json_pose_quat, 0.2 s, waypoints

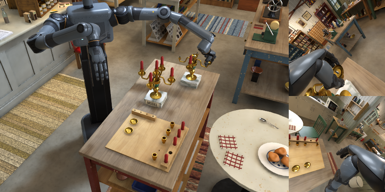R 607 -25 423, 0 0 -100, 100 0 0, 96, tips 17 -13 122, 29 106 123, 6 107 125, -18 107 121. L 406 763 212, -16 4 -99, 52 -85 -11, 45, tips 16 -14 124, 26 -74 125, 6 -76 125, -14 -43 57. Base. Camera 1790 -165 1205, -74 24 -63, 30 95 0
{"right": {"position": [0.607, -0.025, 0.423], "rotation": [0.000, -0.707, -0.707, 0.000], "gripper": 0.096, "thumb": [0.017, -0.013, 0.122], "index": [0.029, 0.106, 0.123], "middle": [0.006, 0.107, 0.125], "ring": [-0.018, 0.107, 0.121]}, "left": {"position": [0.406, 0.763, 0.212], "rotation": [0.040, -0.958, -0.274, 0.070], "gripper": 0.045, "thumb": [0.016, -0.014, 0.124], "index": [0.026, -0.074, 0.125], "middle": [0.006, -0.076, 0.125], "ring": [-0.014, -0.043, 0.057]}, "base": [0.000, 0.000, 0.000]}

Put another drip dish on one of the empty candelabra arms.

{"left": {"position": [0.406, 0.763, 0.214], "gripper": 0.048, "thumb": [0.016, -0.012, 0.124], "index": [0.026, -0.076, 0.125], "middle": [0.006, -0.078, 0.125], "ring": [-0.013, -0.043, 0.057]}}
